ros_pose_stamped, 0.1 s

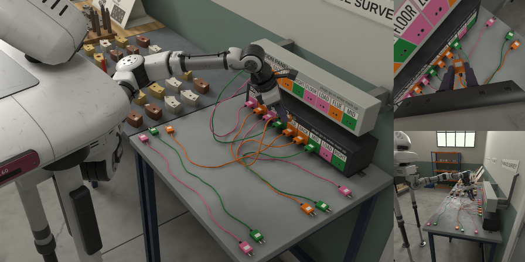R 826 -137 171, 36 -35 -87, -70 -71 0, 24. Base. Camera -122 -757 941, 54 58 -60, 73 -68 0
pose: {position: {x: 0.8256, y: -0.1369, z: 0.1708}, orientation: {x: 0.893, y: -0.368, z: 0.240, w: 0.098}}
gripper: {position: 0.0238}
base: {forward: 0.0000, left: 0.0000, turn_left: 0.000}

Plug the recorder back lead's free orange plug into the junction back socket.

pose: {position: {x: 0.8383, y: -0.0977, z: 0.1829}, orientation: {x: 0.921, y: -0.292, z: 0.247, w: 0.077}}
gripper: {position: 0.0000}
base: {forward: 0.0002, left: 0.0000, turn_left: 0.000}
